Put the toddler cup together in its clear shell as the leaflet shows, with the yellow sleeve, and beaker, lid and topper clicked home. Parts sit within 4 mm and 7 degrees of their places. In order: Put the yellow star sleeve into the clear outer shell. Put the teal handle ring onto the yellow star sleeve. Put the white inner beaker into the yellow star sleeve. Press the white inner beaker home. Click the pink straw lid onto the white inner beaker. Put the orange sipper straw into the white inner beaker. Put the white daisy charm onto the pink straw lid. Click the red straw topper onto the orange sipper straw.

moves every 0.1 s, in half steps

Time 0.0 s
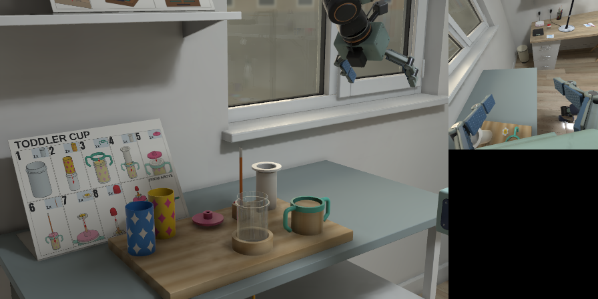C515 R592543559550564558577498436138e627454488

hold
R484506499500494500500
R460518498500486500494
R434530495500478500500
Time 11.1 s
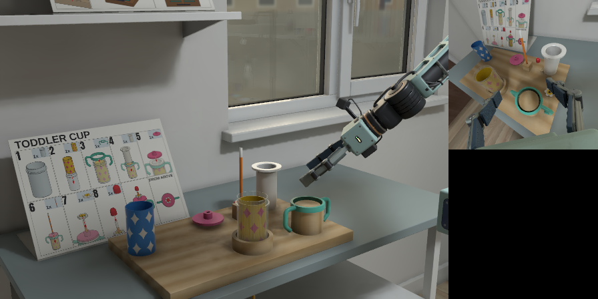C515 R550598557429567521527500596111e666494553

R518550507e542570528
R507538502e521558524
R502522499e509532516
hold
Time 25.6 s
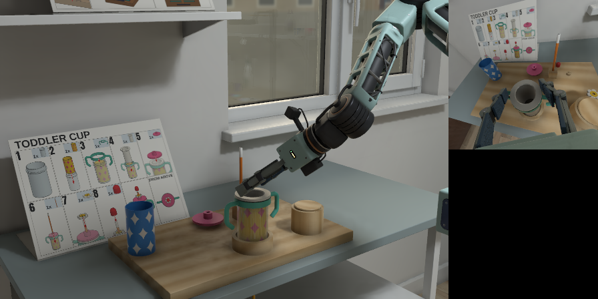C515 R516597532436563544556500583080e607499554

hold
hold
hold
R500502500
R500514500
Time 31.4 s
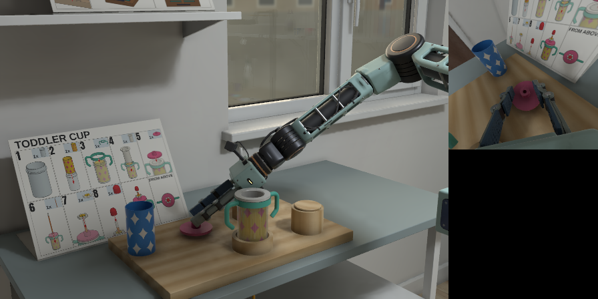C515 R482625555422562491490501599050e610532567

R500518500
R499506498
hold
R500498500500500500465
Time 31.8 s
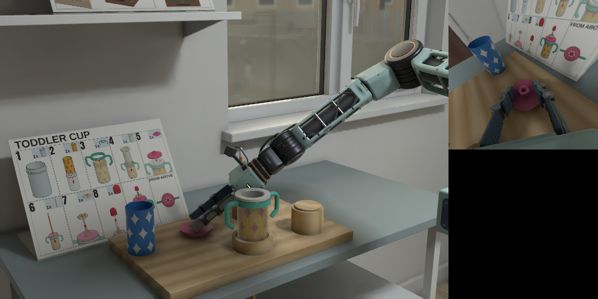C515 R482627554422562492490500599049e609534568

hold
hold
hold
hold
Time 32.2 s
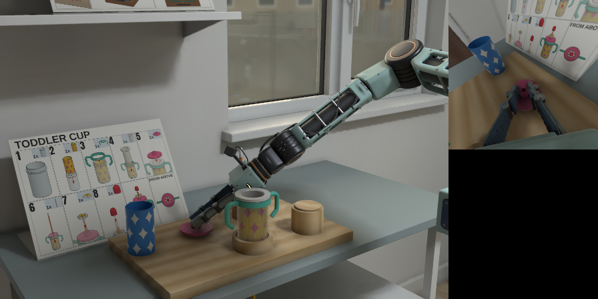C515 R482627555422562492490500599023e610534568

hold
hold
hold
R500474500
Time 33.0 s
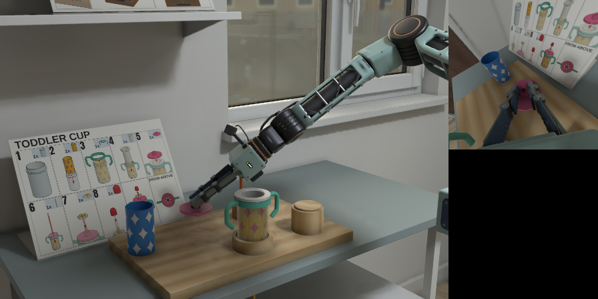C515 R482610554422562492490500599023e610517564

R503394498
R513398490
R529408478
R549426462
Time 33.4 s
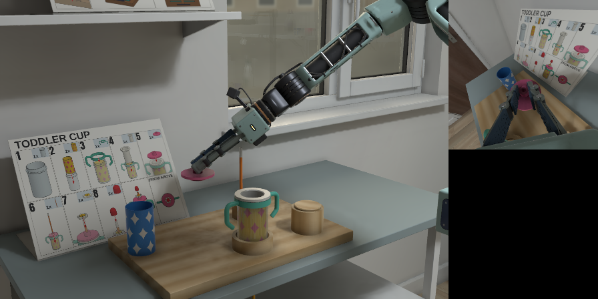C515 R485588552422562492490500600023e612493553

R567450449
R579472442
R579490442
R564518452
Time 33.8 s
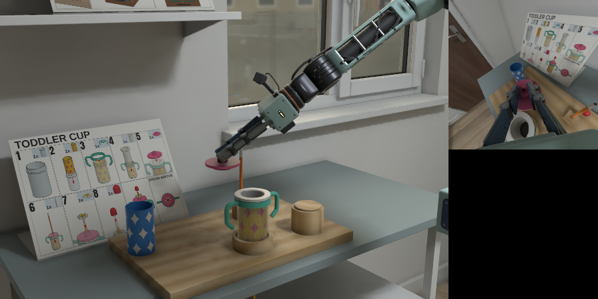C515 R502581541422562493491500600023e630489554

R545540463
R523544480
R508536494
R500522500
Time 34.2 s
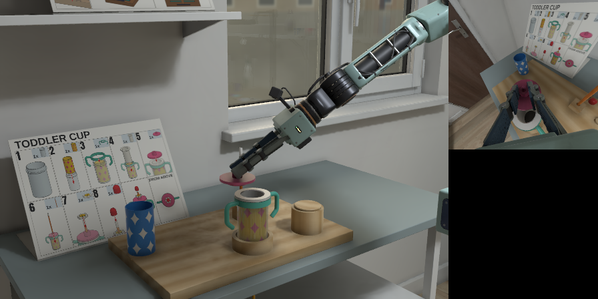C515 R508589536422562492490500599023e636502563

hold
hold
hold
R521500494
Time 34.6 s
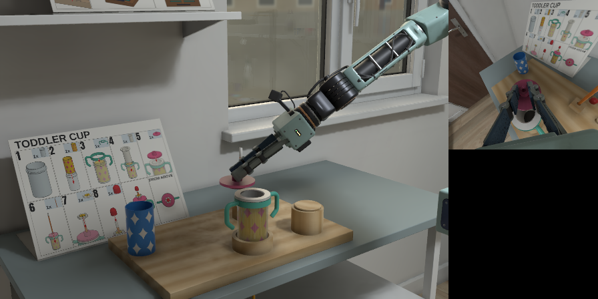C515 R508590536422562492490500599023e636503563

R540500490
R544504492
R532512493500500500500
R516516495
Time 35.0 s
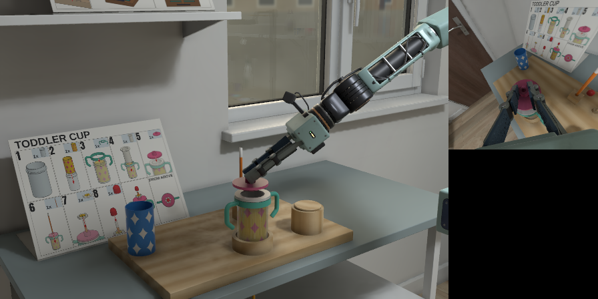C515 R516591534422562492490500599023e644506564

R506518498
R502520499
R500518500
R500512500
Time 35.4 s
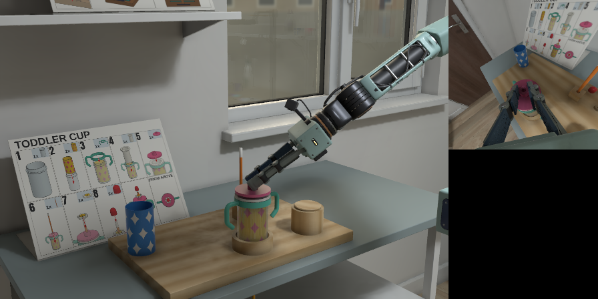C515 R517595533422562492490500599023e644510566

hold
hold
R500500500
R500502500
R500510500
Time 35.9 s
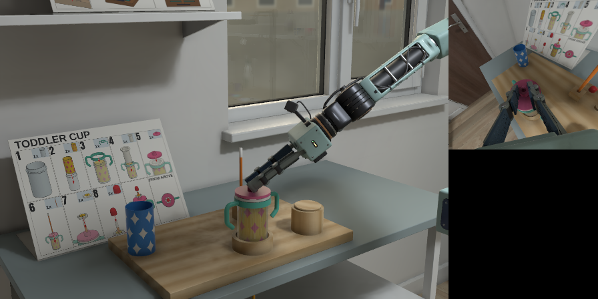C515 R517595533422562492490500599023e644511567

R500518500
R500526500
R499530498
R499532498
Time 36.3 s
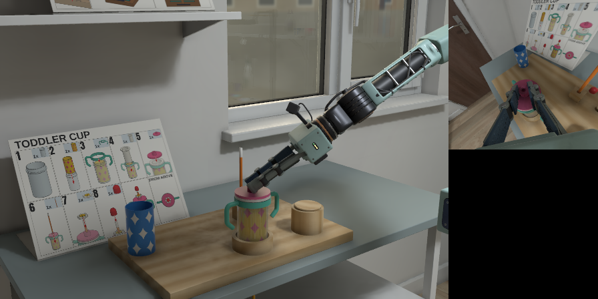C515 R517596533420560492490499599023e645515568

R499528498
R500514500
R500500500
R500490500
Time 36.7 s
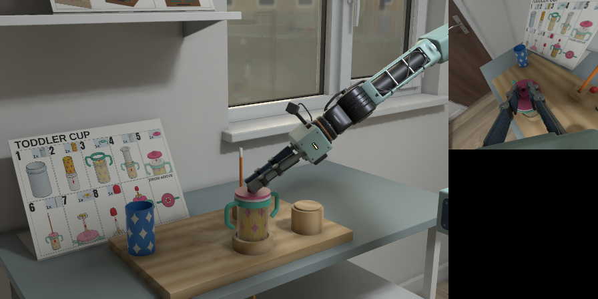C515 R517596534421561492490500599023e645513567

R502482499
R502484499
hold
R500498500
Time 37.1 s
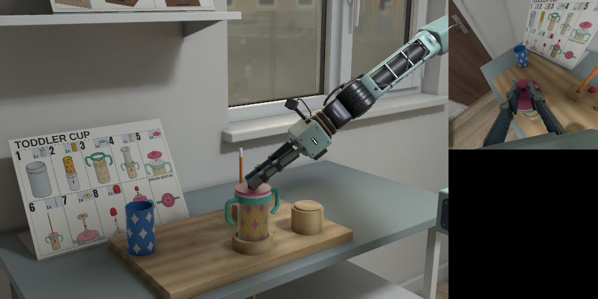C515 R517594533422562492490500599023e644509566

hold
hold
R500508500
R500516500500500500521
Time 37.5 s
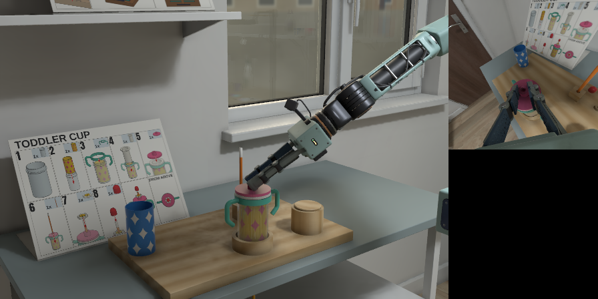C515 R517595533422562492490500599023e644510566

R500512500
hold
hold
hold
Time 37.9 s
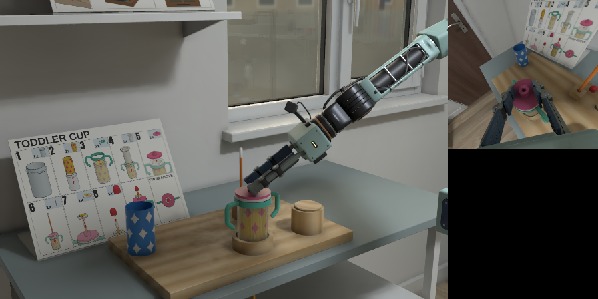C515 R517596533422562492490500599044e644511567

hold
R500496500
R500476500
R501454504500502500500
R502446526500510500500
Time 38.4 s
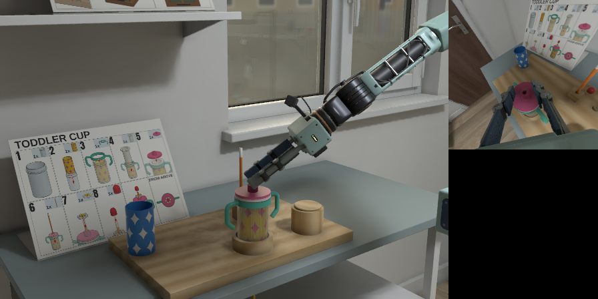C515 R517591534422562492491500600044e644505564

R503450550500520500500
R506474574500528500500
R504496585500532500500
R505506592500536500500e512532516
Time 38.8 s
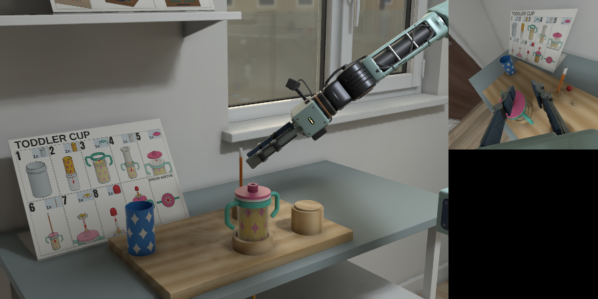C515 R518585548422562507510500600044e648500561

R506506591500536500500e507530515
R507506582499534498500e501522512
R507506575500530497500
R504504558502524499500
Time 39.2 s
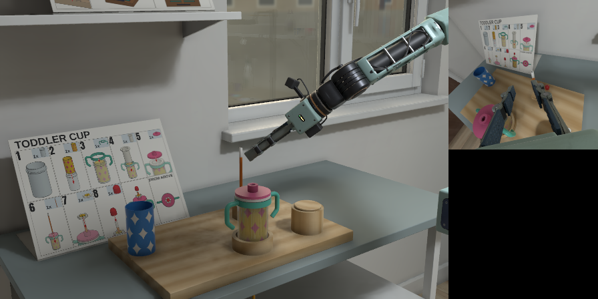C515 R519586567427563526534501594044e648505563

R502502536500516500500
R502502516500508500500
R500500507
hold
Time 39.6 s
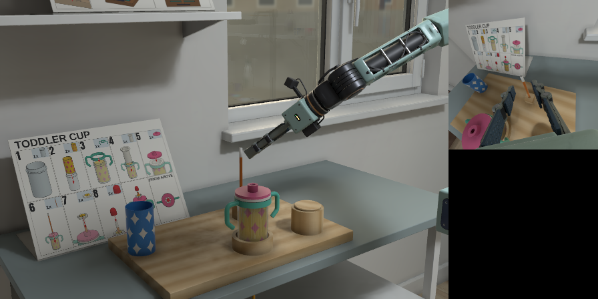C515 R519586572429563532541501591044e648506564

R500500500
R497502500
R486510505
R475518514
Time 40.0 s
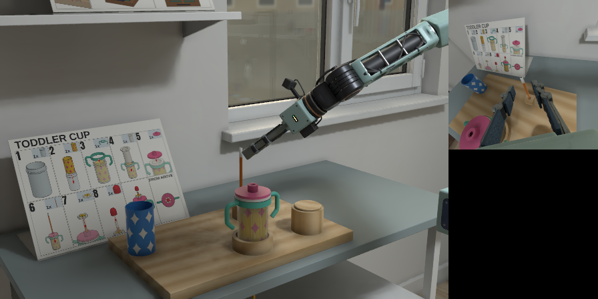C515 R517588573429563532541500591044e646507565

R466524518
R465524517
R471518512
R482510509
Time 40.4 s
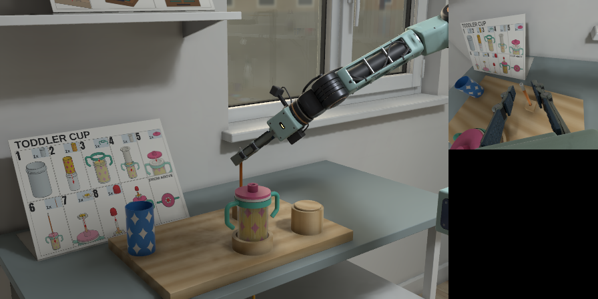C515 R510592576429563532541500591044e639511567

R491504504
hold
hold
R502500499500500500463
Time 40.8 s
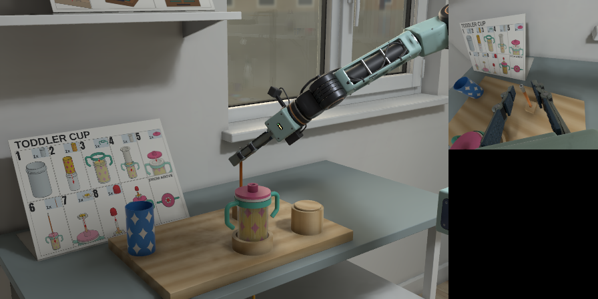C515 R510593576429563532541500591044e638512567

hold
hold
hold
hold
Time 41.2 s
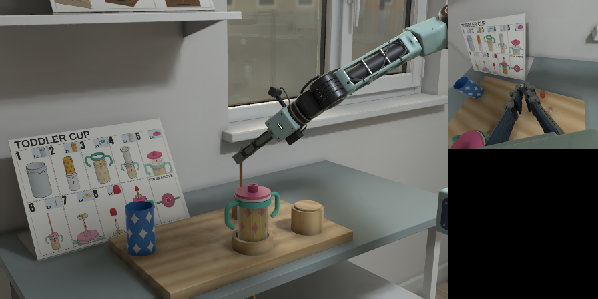C515 R510593576429563532541500591007e638512567

hold
hold
hold
R500482500e505490496
R500460500
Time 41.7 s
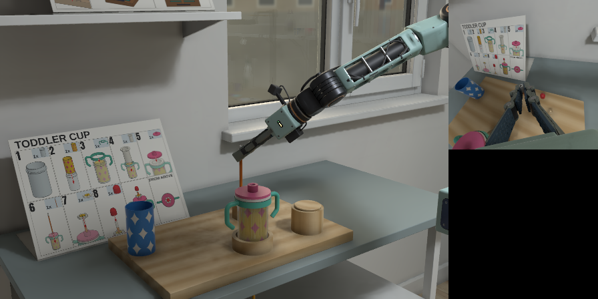C515 R510590576429563532541500591006e639511567

R500442500
R499430496
R503426478e508436464
R504426452e509440463
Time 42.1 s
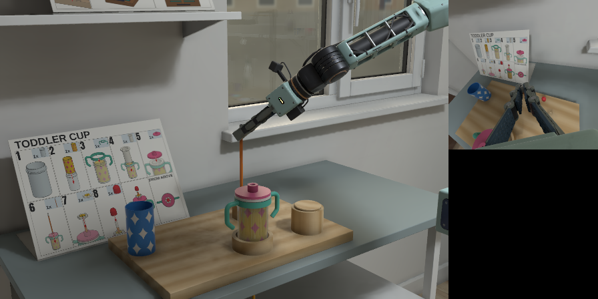C515 R510575573429563532541500591006e640498560

R506432432e507442462
R505438421
R507442420
R508442418
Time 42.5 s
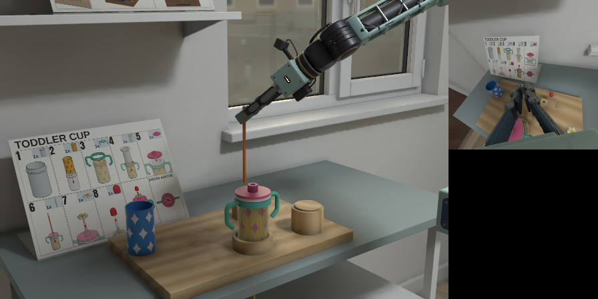C515 R512561556429563532541500591006e641485551

R507446424e506458458
R505450434e505466464
R504462452e504474472
R502476466
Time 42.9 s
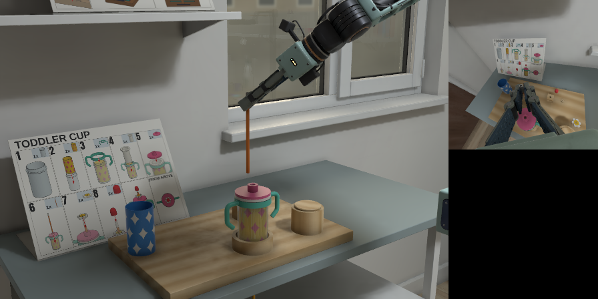C515 R513551543429563532541500591006e642477543

R501490484
R499496496
hold
hold
R507502480
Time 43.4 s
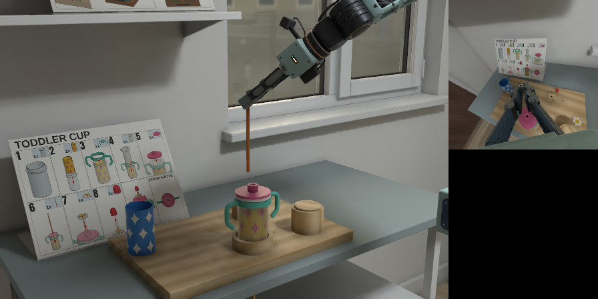C515 R513550541429563532541500591006e642476542

R514504459
R513510458
R509518468
R503522485
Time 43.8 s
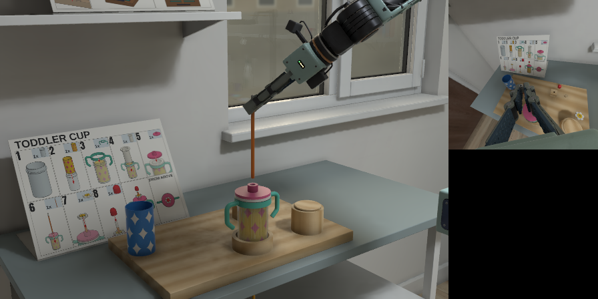C515 R516553534429563532541500591006e641474540

R501522494
R500522500
R500520500
R500514500
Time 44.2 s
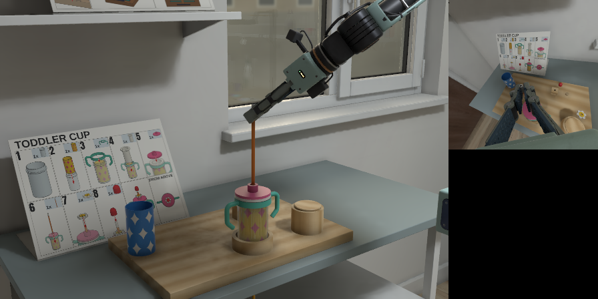C515 R516557533429563532541500591006e639475541

hold
hold
hold
R500522500
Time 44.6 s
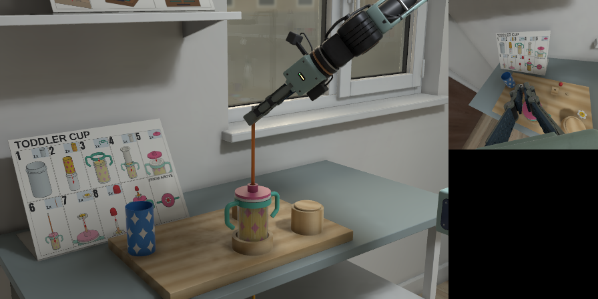C515 R516558533429563532541500591006e638475541

R500546500e476526528
R497568500e466542544
R498580501e456554548
R498586501e455560550
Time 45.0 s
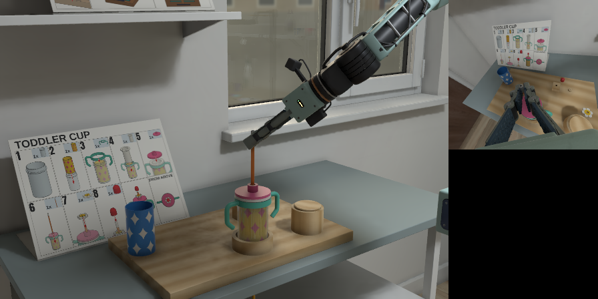C515 R516574533429563532541500591006e631484550

R500582500e457562546
R500568500
R500552500
R500538500
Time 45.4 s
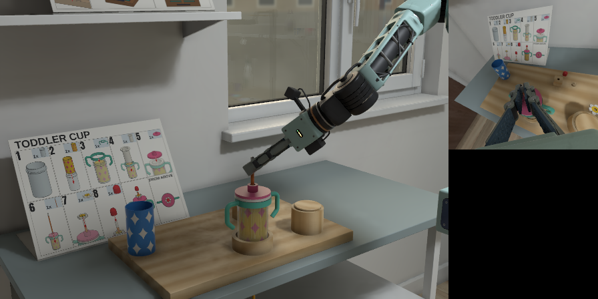C515 R516588533429563532541500591006e623496558

R500526500
R500514500
hold
hold
R500500500500500500527
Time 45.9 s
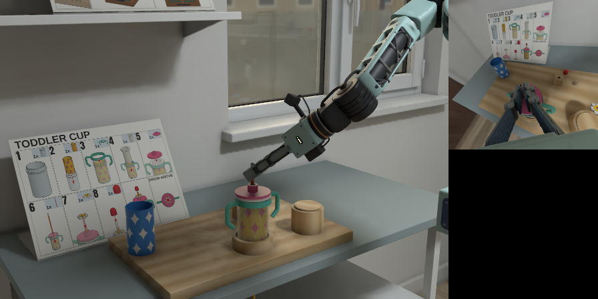C515 R516590533429563532541500591006e621498559

hold
hold
hold
hold
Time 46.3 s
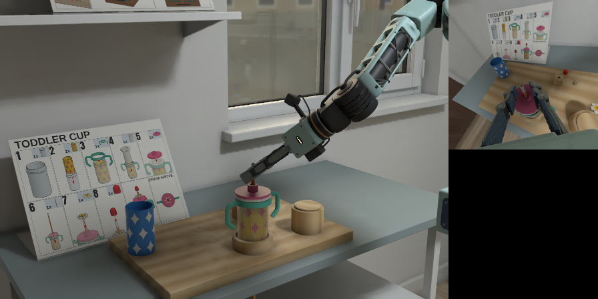C515 R516590533429563532541500591034e621498559

hold
R500488500
R500466500
R500438500e531448471
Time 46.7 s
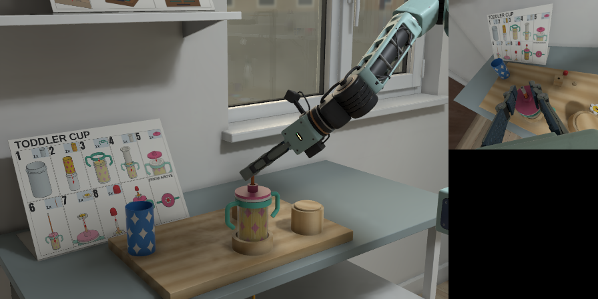C515 R516587533429563532541500591034e623495557

R500414500e546432458
R511420514496504495505e554428449
R527450535492508489500e557438449
R537494552487512483509e543462467
